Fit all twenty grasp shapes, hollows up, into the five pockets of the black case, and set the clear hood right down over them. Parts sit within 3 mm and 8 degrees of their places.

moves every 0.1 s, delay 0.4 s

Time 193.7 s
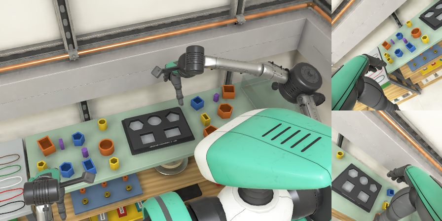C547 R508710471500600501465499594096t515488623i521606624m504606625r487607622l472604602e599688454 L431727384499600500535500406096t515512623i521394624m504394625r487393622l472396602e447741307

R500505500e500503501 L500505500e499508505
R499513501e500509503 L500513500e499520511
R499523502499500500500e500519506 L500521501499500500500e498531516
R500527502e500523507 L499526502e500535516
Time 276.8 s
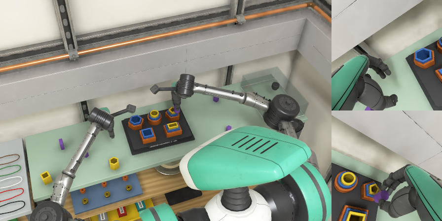C547 R508760505501600502495499600014t515530624i524560625m505559625r490542556l478542551e588731465 L449766473509599507536503407044t515483624i524424625m506424626r490460566l479461559e424739367

R495502501 L455499466498494503500
L455501467497494502500
L455502467497494502500
L455506467498494502500
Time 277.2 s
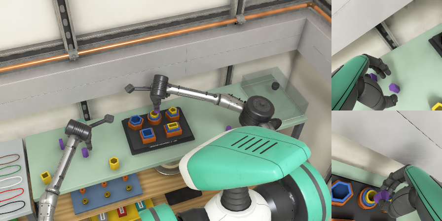C547 R492762505501600502500498600014t515530624i524560625m505559625r490542556l478542551e573729461 L429766460506600505543502410044t515483624i524424625m506424626r490460566l479461559e423737351

L457511469498494502500
L469517477498495502500
L482520487499497502500
L493514495
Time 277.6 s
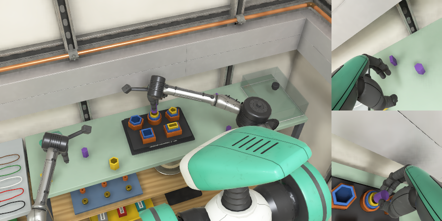C547 R491762506501600502501498600014t515530624i524560625m505559625r490542556l478542551e573730461 L411767447502600502551501414044t515483624i524424625m506424626r490460566l479461559e424735339

L498506498
hold
hold
hold
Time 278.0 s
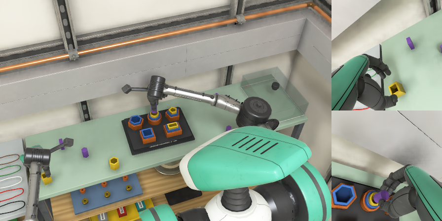C547 R491762506501600502501498600014t515530624i524560625m505559625r490542556l478542551e574730461 L399774439500600501555501417044t515483624i524424625m506424626r490460566l479461559e425735334

hold
R500503500501500500500 L501508500500499500500t500495500i500505500m500506500
R501506499 L501515500
R501509499 L500516500t500495500i500505500m500506500
R500509500 L500510500t500496500i500505500m500506500
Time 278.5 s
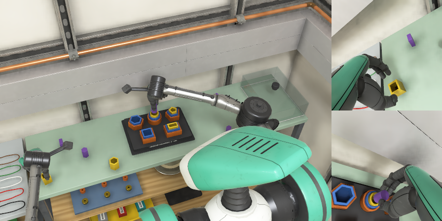C547 R491762506501600502501498600014t515530624i524560625m505559625r490542556l478542551e574730461 L399774439500600501555501417044t515483624i524424625m506424626r490460566l479461559e425734334

R500511500 L500505499t500496500i500505500m500506500
R500512500 L500501499t500496500i500505500m500506500
R500512500 Lt500495500i500505500m500506500
R500509500 Lt499500500i500505500m500501499
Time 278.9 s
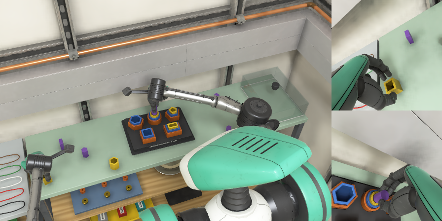C547 R491766506501600503501497600014t515530624i524560625m505559625r490542556l478542551e574731461 L399780439500600501556501417031t515477625i524431625m506432626r490460566l479461559e425735333

R501505500t501518494i498489496r500501500 Lt500498500i500501500m500502499
Lt500490498i499503499m500505498r500500499l500500499
Lt502481495i499506498m500508497r500500497l500500497
Lt502477493i499509497m499510496
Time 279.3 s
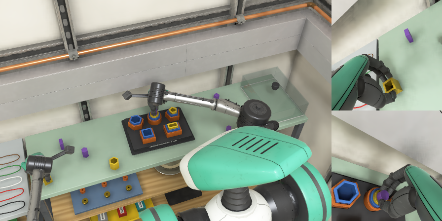C547 R491770506501600503501497600014t515530624i524560625m505559625r490542556l478542551e574734461 L399780439500600501556501417025t515476625i524435626m506436626r490460566l479461559e425735333

Rt501514496i499492497m500494497 L500499500t502475492i499511496m499512495r500500497
Rt500505499i500497499m500498499 L501492500t503473491i498513496m499514494r500500497l501500498
Rt500499500i500501500m500501500 L502483501t503473490i498514495l501499498
Rt500499500i500502500m500501500 L507472504500502500500t503472490m499515494r500500497l501499498
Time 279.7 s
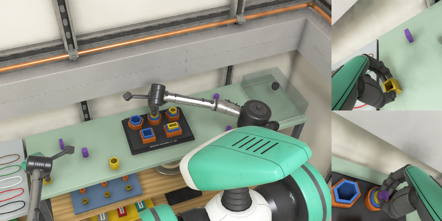C547 R491770506501600503501497600014t515530624i524560625m505559625r490543556l478542551e575734461 L399780439500600501556501417023t515474624i524435626m507436626r490460563l479460557e425735333

R500499500t500499500i500503500m500502500 L515466508500504500500r500500497l500500498
R500493500t500498500i500503500m500503500 L528468514499505500500
R502486501500501500500t500495500i500507500m500508500r500499501l500499501 L539475520499505499500m500514494r500499497l500500498
R516487507501506502500t501494500i500508500m500509500r500500503l501497503 L546483524500505499500
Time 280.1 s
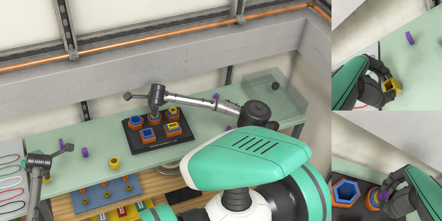C547 R491770506501600503501497600018t514528624i524561625m505560625r490543556l478542551e575734461 L400774439500600501556501417022t515473624i523436625m506436626r491460561l479460555e425735334

R531494513502512505500t501497500r500499504l500499504 L548490525500505500500e495500526
R544500519502516507500m501504500r500497504l501498504e537504511 L550496526500505500500t502472490r499499499l500499499e497501528
R550503522502516507500m501501500r500498506l501499505e541504509 L551497526500505500500
R553504523502516506500l501499504e542505506 L550500526500505499500
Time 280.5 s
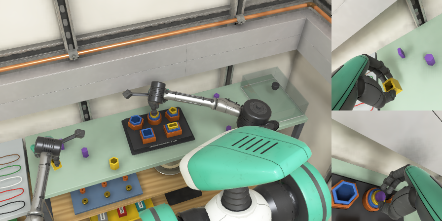C547 R495766507499600504506496600031t515523624i524569625m506569625r490542558l478540552e576733462 L417763447500600500549500413022t515473624i523436625m506436626r491459557l479460552e424736341

R553506523501516506500r500500504l500500503e540508504 L550499526500505499500r500498499l500499499
R552509523501516506500e538509502 L550500525500505500500
R551510524502516506500r500500502l500500501e538509499 L550500526500505500500
R551509525502516506500e534508497 L549499526500505500500
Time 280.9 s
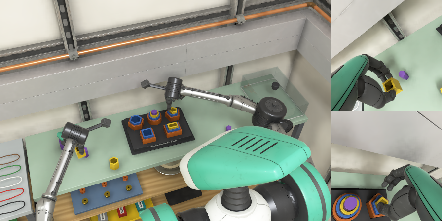C547 R512767515491599508526494596033t515523624i524571625m506571625r490540563l479539557e592735465 L434762456500600500544500410022t515473624i523436625m506436626r490459557l478459552e423736354

R551508525502517506500e532507496 L549500525500505499500
R551508525502517506500e530506495 L550500525500505500500
R548508525502516506500e527506494 L549501525500505500500
R540506521501512505500e521504494 L549500525501505500500
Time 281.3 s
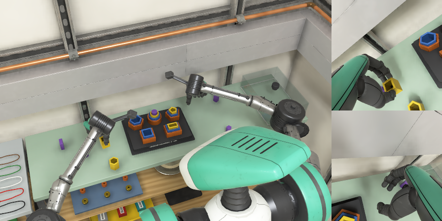C547 R533771525485598513548496588033t515523624i524571625m506571625r490540566l478539559e608738465 L455762467500600500537500407022t515473624i523436625m506436626r490457556l478458551e424736370

R531506515501509504500e515503496 L547501523501505499500
R517502508501505502500 L538502519501504500500
L527504513500503500500
L514503507
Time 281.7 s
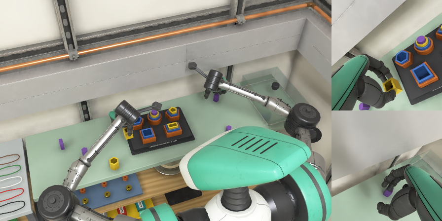C547 R552774535480596519565499576033t515523624i524571625m506571625r490540566l478539559e618741463 L475762477500600500531500405022t515473624i523436625m506436626r490457556l478458551e431736387

R499499499
hold
hold
R500508500t500505500i500496500m500495500 L500503499501500501500
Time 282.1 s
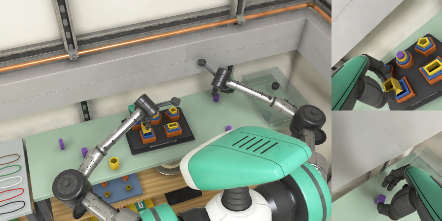C547 R557775537479596521569499573033t515523624i524571625m506571625r490540566l478539559e621741462 L487764483500600500526500404022t515473624i523436625m506436626r490457556l478458551e437737397

R500515500 L501507498501501503500
R500515499i500496500m500495500 L501510498
R500509499t500504500i499496500m500495500 L500510499
Rt500504500i500496500m500495500 L500512500
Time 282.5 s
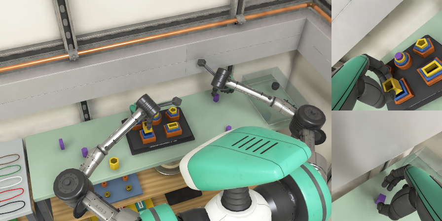C547 R557776537479596521569499573031t515524624i524570625m506570625r490540566l478539559e621741462 L487764482500600501526501404022t515473624i523436625m506436626r490457556l478458551e437737397

R500502500t500504500i500496500m500495500 L500513500
R500500500t500504500i500496500m500495500 L500512500
Rt500504500i500496500m500495500 L500509500
Rt500499500i500496500m500500499
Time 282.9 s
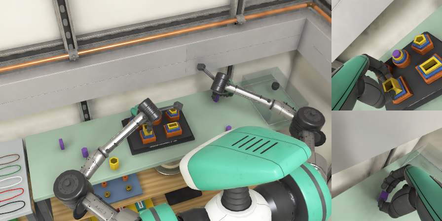C547 R557780537479596521569499573019t515530624i524565625m506563625r490540566l478539559e621743462 L487769482498600501526502403022t515473624i523436625m506436626r490457556l478458551e436739396

Rt500502499i499500500m500498499 L500501499
Rt501512496i499496498m499494497r500500499
Rt502524492i498492497m499489496r500500497l501501498
R499499499t503528489i498487495m499487494 Lt501479493i499510497m500511496
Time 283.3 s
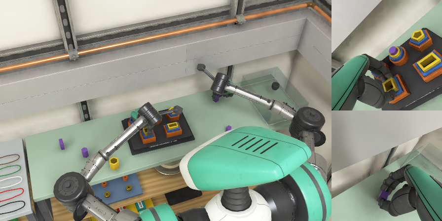C547 R557780537479596521569499573014t515531625i524561626m507560626r490540566l478539559e621743462 L487772482498600501525502403022t515473624i523436625m506436626r490457556l478458551e436741396

R494497495t502525491i498488496r500500497l501501497 Lt500493498i500503499m500504499
R488495490500499500500t501522492i498489496m499488495r500500497 Lt500501500i500499500m500499500
R481491484500493500500t501521492m499489495l500500498 Lt500501500i500498500
R476487478500486500500r500500497l500500498 L500498500t500501500i500498500m500498500
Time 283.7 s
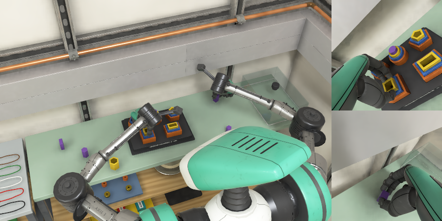C547 R557780537479596521569499573011t516533624i523561625m506559625r490540564l479540558e621743462 L487773482498600501525502403022t515473624i524436625m506436626r490457556l478458551e436741396

R470483472500482500500t501520493i499490497l500500498e502493500 L500491500t500501500i500498500m500498500
R467482468500482500500m500490496r500501497l500501498 L498485500t500505500i500495500m500493500r500501501l500501501
R464482467500482500500t501519493r500501497l500501498 L484485498t500508500i500491500m500490499r500501502
R463483467499481500500 L468490497t500506500i500493500m500492499r500502506l501502505
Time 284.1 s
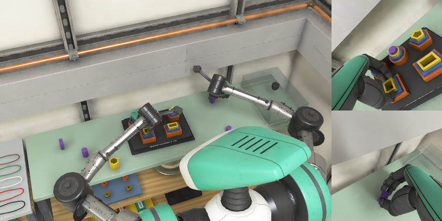C547 R549777531477596519562499579011t515533624i523561625m505559625r490540561l479540555e620743462 L487772482498600501525502403027t515476625i524434625m506434626r490457556l478458551e436741396

R462484467499481500500m500490495r500501498l500501498 L454495496500499500500t500503500r500501504l500501503
R461485467500481500500e488493503 L447498495m500499500r500503504l501501506e484498471
R461487468500482500500e485493504 L443499494500499500500t500499500r500501505l500501504e484498469
R461488469500482500500i499491497r499501499e483494504 L442498494500499499500l501501504e487498471
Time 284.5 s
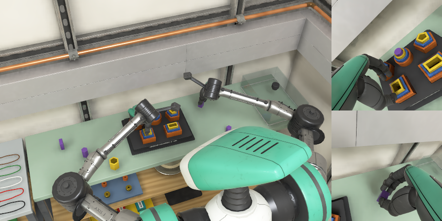C547 R535770518474596512539499592011t515533624i523561625m506559626r490541558l478541552e618741463 L481767482498600501526502403042t515482625i524426625m506425625r490458558l478459552e434739393

R460490469499481500500e480497504 L443500494l500500502e490501474
R458489471500481501500r500501499e478496503 L443499494e492500477
R458492471500482501500 L443500494500499500500r500500501e494500481
R457494472500482501500t500519494 L443500494e495499483
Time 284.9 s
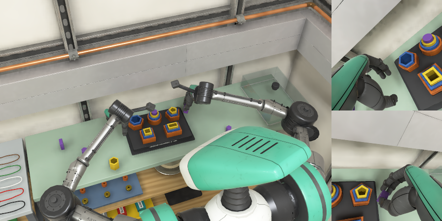C547 R519765505472596505514499599011t515533624i523561625m506559625r490542556l478542551e612738465 L459767480498600501527501404042t515482625i524425625m506424625r490460564l479461558e428739381

R456496474500481500500 L443501494
R457499476500482500500 L443502494500499500500
R464501481500485501500 L444505495
R474503486500489501500 L447508495501499500500
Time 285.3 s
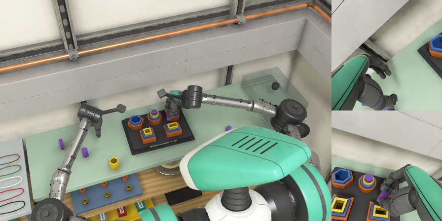C547 R501762493471596498488499599011t515533624i524561625m506559625r490543556l478542551e602737466 L435767478499600500527501404042t515482625i524425625m506424625r490460566l478461559e425738373

R487502492 L461514495
L476517497500499500500
L490513499
hold
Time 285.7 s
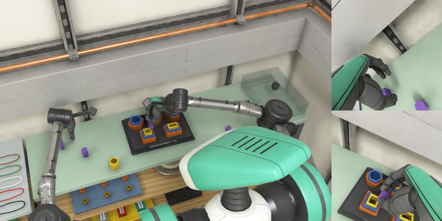C547 R487762484473596491467499594012t515533624i524560625m506559625r490543556l478542551e592738465 L413769477500600500528500404042t515482625i524425625m506424625r490460566l478461559e424739370

L500500500
hold
L500500500t500497500i500502500m500503500
R499503499501499499500 L501508500t500495500i500505500m500505500
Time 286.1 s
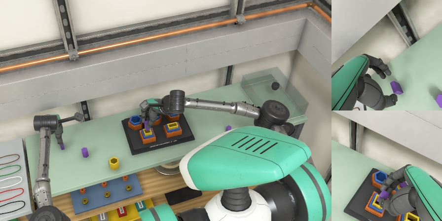C547 R485763484473596491466499594012t515533624i524560625m506559625r490543556l478542551e591738465 L406774476500600500529500404042t515482625i524425625m506424625r490460566l478461559e425741370

R499507498502498499500 L501515499t500495500m500505500
R499509497502498499500 L500515499t500495500i500505500m500505500
R500509499 L500510499t500495500i500505500m500505500
R501508500 L500504500i500505500m500505500
R501509500e502501500 Lt500495500i500505500m500505500
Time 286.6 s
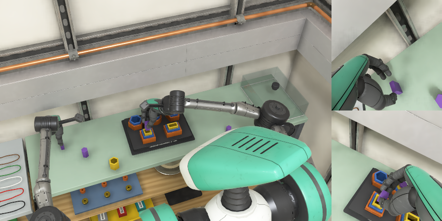C547 R485764483474596492465498593012t515533624i524560625m506559625r490543556l478542551e591738465 L406777476500600500529500404034t515478625i524429625m506429625r490460566l478461559e424742369

R500509499 Lt500495500i500505500m500505500
R500508500 Lt500500499i500505500m500500499
R500505500 Lt500492498i499503499m500503499r500500499
Lt501484495i499505498m500506497r500500497l500500498
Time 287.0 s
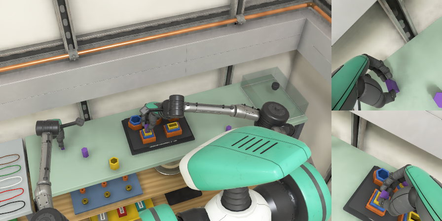C547 R485768483474596493464497593012t515533624i524560625m506559625r490543556l478542551e591740465 L406780476500600500529500404025t515474625i524434625m506434625r490460566l478461559e424743369

Rt501519493m499491497 Ll501500497
Li499506498r500500497
Rt501515495i499493498m500493498 L501499500m499509497r500500497l501499498
Rt500505499i500498499m500498499 L506498501t500489497r500500497l501500498
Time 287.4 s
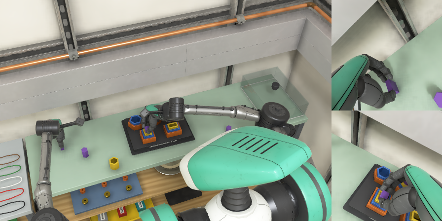C547 R485770483474596493464497593012t515533625i524560625m506559625r490543556l478542551e592740465 L406780476500600500529500404022t515472624i524436625m507435625r490460565l478461559e425743369

Rt500499500i500501500m500500499 L513496502500501501500r500500497l500500498
Rt500499500m500501500 L522492504500508501500e500496500
R501500500t500499500i500502500m500502500 L530489506500515500500t499488497i499502500r500499497l500500498e500495502
R501491500t500499500i500503500m500503501 L537486507500519499500
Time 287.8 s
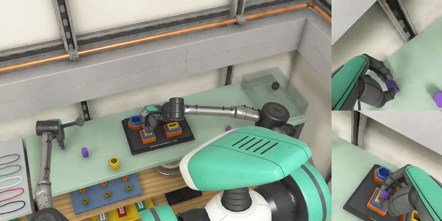C547 R485770483474596493464497593012t515532625i524560625m506559625r490543556l478542551e592740465 L407780476500600500529500404019t516470624i524439624m506434625r490460561l479460556e424743369

R503482500500501499500t500495499i500506500m500508500r500499501l500499501 L541486507500520499500l500499498
R515481502501503498500t500493499i500507500m500509500r500497503l500500503 L543483507501520500500
R531488503501506496500t500495500m500507500r500498506l500499503 L544485505500520500500t498489497i500503499r499499499l500499498
R546495505500507495500l501498506e532493501 L544485505500520499500
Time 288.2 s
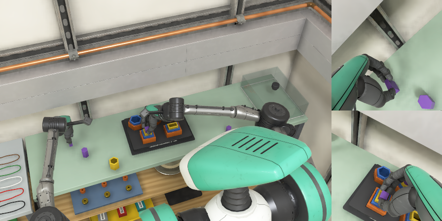C547 R486769483474596493464497593017t515530625i524562625m506561625r490543556l478542551e592740465 L418776478499600500512500401019t516470624i523438625m506434625r491460558l479460553e425741370

R553497506500507495500r500500503e539493500 L544486506500520499500l500499499
R556498507500507495500r500500502l500500503 L544487506500520499500t499488497m500510496r500499499
R556500507500508494500r500500502l500500502 L545488505499520500500t498489497
R556499507500508494500r500500502 L544486506500520499500r500499499e507494518
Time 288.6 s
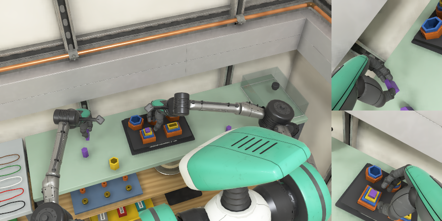C547 R496764484478597495470498595030t515524624i524569625m506569625r490540561l478540555e598737466 L436770480499600501484501401019t516470624i524439625m506434625r490459557l478459551e426741374

R557499506500507494500r500500502 L544488505500519499500r500499499e508495519
R557499506501507494500r500500502l501500501 L544490505500519499500t499488496
R557501506500507494500r500500502 L546491505500520500500
R556502507500508494500e541496482 L545492506500520500500
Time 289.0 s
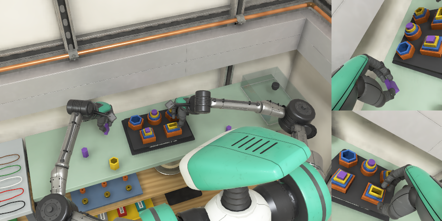C547 R519763487484599498481499598030t515524625i524569625m506569625r490540564l478539558e615736464 L454765482500600500457500410019t515470624i524439625m505434625r490458556l478458551e428740382

R556504507500508494500 L545492506500520499500t498488497
R555510507501507494500 L545494506500519499500
R550518506500507494500 L545495506500519500500
R534523504500506495500 L546497507500520500500
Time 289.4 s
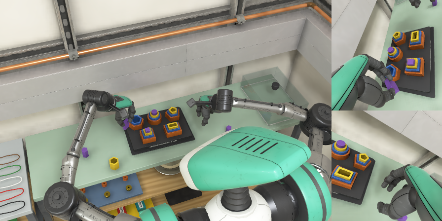C547 R545764490492600500492499600030t515524625i524569625m506569625r490540566l479539559e632736458 L474761484500600500431500428018t515470624i524439625m505434625r490457556l478458551e433739391

R517524502500504497500 L545499507500520499500e524495528
R506517500500502498500 L544502507500519499500e526497526
L542505506500519500500t499486496i499503499m500512496e527499525
L536506503500516500500t499484495i499504499m500513495
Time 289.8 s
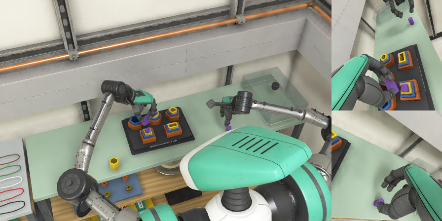C547 R562770492498600501501499600030t515524625i524569625m506569625r490540566l479539559e646737449 L490759486500600500416500446019t515470624i524439625m505434625r490457556l478458551e441739402

L525507501500511500500t499483495
L513503500501506499500t499482494i499505498m500514494
Lt499485495i500503499m500513495
L500500499500500500500t498488497i500501500m500512496
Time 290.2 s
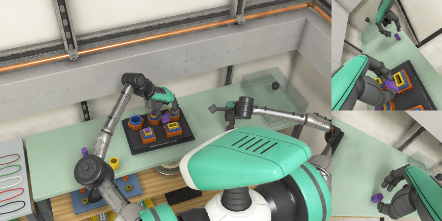C547 R564774492500600501502499600030t515524625i524569625m506569625r490540566l479539559e646739449 L507761488500600499405500470018t515470624i523440624m505434625r490457556l478458551e452739412

hold
R500501500t500504500i500498500m500498500 L500500500500500500500
R500508500t500506500i500496500m500495500 L500500499501504499500
R500515500t500506500i500496500 L499501499503507499500
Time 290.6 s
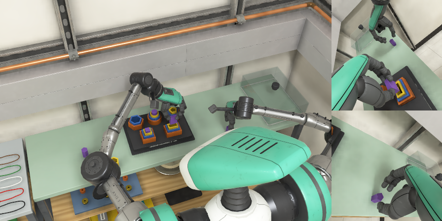C547 R564774492500600501502499600030t515524625i524569625m506569625r490540566l479539559e646738449 L510762488501600499403501475017t515470624i524441624m505434626r490457556l478458551e453739413

R500515500t500506500i500496500m500495500 L499502499503507499500
R500510500t500505500i500496500m500495500 L499502499502505499500
Rt500505500i500496500m500495500 L499503498
Rt500505500i500496500m500495500 L500504499
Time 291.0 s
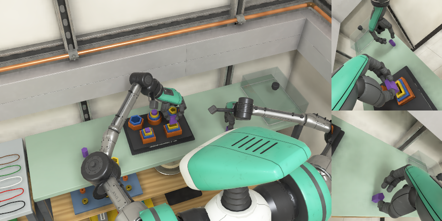C547 R564777492500600501502499600022t515529625i524566625m506566625r490540566l479539559e646739449 L510762488502600501402502480018t515470624i524441625m505434626r490457556l478458551e454740414

Ri500496500m500495500 L500506499
R500500500t500500499i500495500m500500499 L500508500
Ri500495500m500501499 L500512500
Rt500510497i499498499m500496498 L500514500
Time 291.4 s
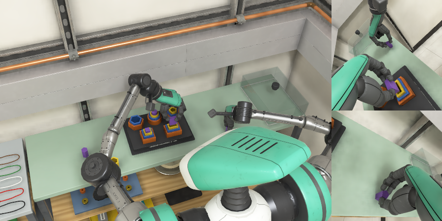C547 R564780493500600501502499600012t515534625i524562625m506561626r490540566l479539559e647740448 L510763488503600503401503484018t515470624i524441625m505434626r490457556l478458551e453741413

Rt501519495i498496498m500492498r500500497l500500497 L500512500
Rt502516496i499498498m500493498 L500509500
Rt502515496i499494498m500492497 L500505499
Rt502514495i499493497m499491496r500500497l501500498
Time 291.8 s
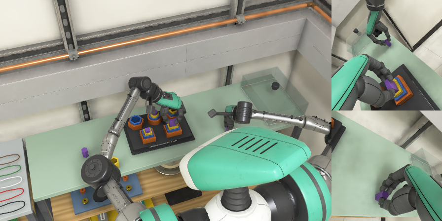C547 R564780493500600501502499600011t515533624i524558626m506560625r490540566l479539559e647740448 L510768488503600502401503484018t515470624i524441625m505434626r490457556l478458551e453743413

Rt501514495l501501498
Rr500500497l501500498
R500498499r500500497l500500498 Lt499490497i499500500m500509496
R500491499 Lt500497499i499500500m500503499
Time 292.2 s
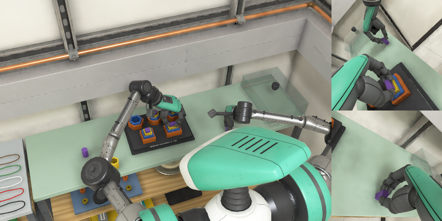C547 R564780493500600501502499600009t516536625i524560625m507560626r490540563l479540556e647740448 L510770488503600503401503484018t515470624i524441625m505434626r490457556l478458551e453745412

R499481500r500501497l500500498 Lt500501500i500499500m500499500
R493471502500497500500e494489505 Lt500501500i501499500m500499500
R484464505500493500500e487487510 L500498500t500502500i501498500m500498500
R470464510501491500500r499501499l500501499e475488518 L500492500t500502500i500497500m500498500
